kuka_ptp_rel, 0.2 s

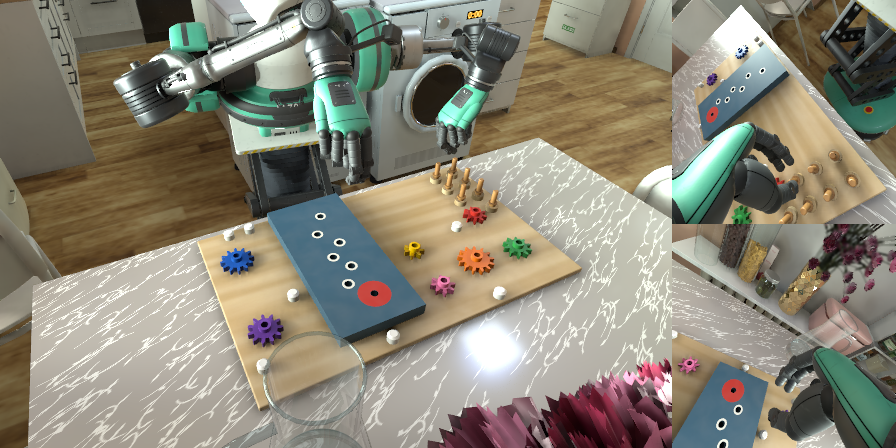R joints 118 15 -71 83 65 -98 61, 597 17 1049, 0 0 -100, 100 0 0, 28, tips 15 26 124, 24 68 125, 6 68 125, -10 41 66, -21 39 60. L joints -4 88 40 122 113 -94 -45, 382 330 924, -6 30 -95, -16 94 31, 18, tips 15 -30 124, 23 -63 126, 6 -63 125, -10 -40 67, -21 -39 60. Torso joints 135. Base. Camera 1172 -166 1447, -74 20 -65, 27 96 0

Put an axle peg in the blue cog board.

R: PTP_REL {A1 -0.12, A2 0.07, A3 0.04, A4 0.08, A5 -0.05, A6 0.02, A7 -0.01}
R: GRIP(27.4)
L: PTP_REL {A1 -22.35, A2 -2.81, A3 20.66, A4 0.08, A5 1.19, A6 -0.90, A7 -4.74}
L: GRIP(18.6)
